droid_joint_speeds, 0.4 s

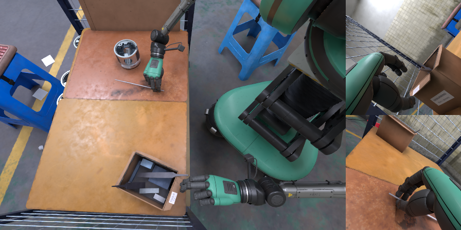R joints -23 57 8 74 -15 50 55, 332 -480 378, 26 27 -93, 81 45 36, 2, tips 15 37 125, 24 54 125, 6 54 126, -10 43 56, -22 42 50. L joints 24 18 -42 102 -45 0 36, 541 -76 512, 69 -38 -61, -29 63 -72, 54, tips 15 -13 124, 24 -81 126, 7 -81 125, -10 -40 66, -21 -39 59. Torso joints 24. Camera 565 -121 1092, -25 -28 -93, -72 69 -1

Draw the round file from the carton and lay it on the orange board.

[0.00, 0.00, 0.00, 0.00, 0.00, 0.00, 0.00, 0.90, 0.002, -0.014, 0.001, 0.000, 0.009, 0.000, 0.000, 0.012, 0.001, 0.000, 0.000, 0.000, 0.000, 0.000, 0.000, 0.00, 0.00, 0.00, 0.00, 0.00, 0.00, 0.00, 0.44, 0.000, 0.000, 0.000, 0.000, 0.000, 0.000, 0.000, 0.000, 0.000, 0.000, 0.000, 0.000, 0.000, 0.000, 0.000, 0.000]
